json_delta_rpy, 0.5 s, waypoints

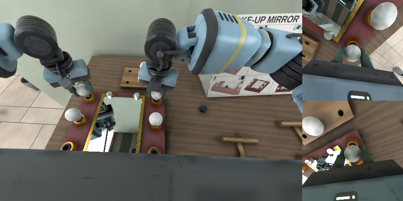R 448 -10 878, 0 0 -100, -25 -97 0, 43. L 452 270 879, 1 0 -100, -37 93 -1, 43. Base. Camera 202 2 1234, 52 2 -85, 4 -100 0

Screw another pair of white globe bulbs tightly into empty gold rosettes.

{"right": {"position": {"x": -0.1, "y": -1.2, "z": -2.3}, "rotation": {"roll": 0.1, "pitch": 0.1, "yaw": -36.9}, "grip": 0.53}, "left": {"position": {"x": 0.0, "y": 1.3, "z": -2.2}, "rotation": {"roll": 0.4, "pitch": 0.6, "yaw": -39.8}, "grip": 0.53}, "base": {"forward": -0.1, "left": 0.1, "turn_left": 0.0}}
